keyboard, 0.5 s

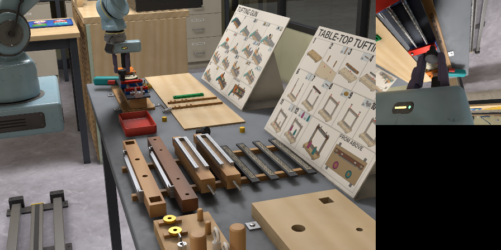R -237 357 1578, 0 100 1, -99 0 -16, 25. Base. Camera 1218, -1 33 94, 100 4 0

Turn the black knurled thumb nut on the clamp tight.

> d6 f1 w12 e64 x10
